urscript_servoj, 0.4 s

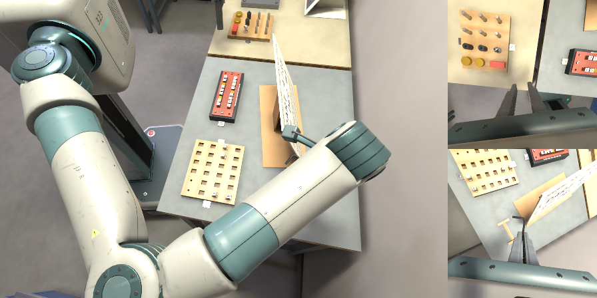R joints 86 65 -78 97 -79 83 -104, 613 -388 996, 11 31 -95, 68 67 30, 4. L joints 77 64 -79 138 86 -94 -107, 416 298 920, 0 0 -100, 0 -100 0, 30. Torso joints 685. Base. Camera 416 -599 1540, -2 45 -89, 100 -5 -5
servoj([1.5077, 1.1328, -1.3676, 1.6891, -1.3746, 1.4567, -1.8147]) # right
rq_move(246) # right
servoj([1.3520, 1.1187, -1.3793, 2.4041, 1.4985, -1.6333, -1.8656]) # left
rq_move(196) # left
set_torso([0.685])
set_base([0.000, 0.000, 0.0000])

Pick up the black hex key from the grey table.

servoj([1.4649, 1.3658, -1.3010, 1.9990, -1.2276, 1.3822, -1.9129]) # right
rq_move(254) # right
servoj([1.3527, 1.1176, -1.3792, 2.4024, 1.4989, -1.6343, -1.8662]) # left
set_base([0.000, 0.000, 0.0005])
